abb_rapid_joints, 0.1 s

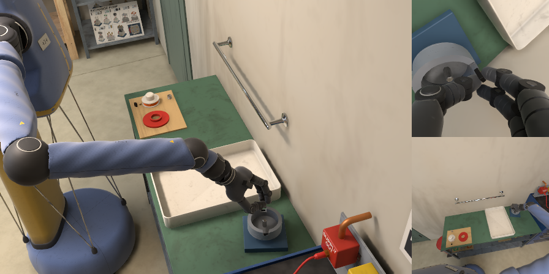R joints 82 69 -99 92 -37 -8 53, 899 -556 125, 58 16 -80, 41 79 45, 0, tips 0 -10 176, 15 11 179, -15 5 177. Torso joints 729. Base. Camera 784 -1606 1281, -4 77 -64, 100 -1 -7
MoveAbsJ [82.1,69.0,-98.8,91.9,-36.8,-7.5,52.7], vmax, fine, tool0;
g_MoveTo 0.0;
Set_thumb [0.0,-9.9,176.2];
Set_index [15.2,10.7,178.6];
Set_middle [-15.2,4.9,176.9];
Set_torso [729.2];
Set_base [0.0,0.0,0.0];

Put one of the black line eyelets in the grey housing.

MoveAbsJ [80.7,68.7,-98.6,92.1,-35.3,-10.1,55.4], vmax, fine, tool0;
Set_thumb [0.0,-5.5,174.5];
Set_index [15.2,5.0,176.6];
Set_middle [-15.2,3.7,176.5];
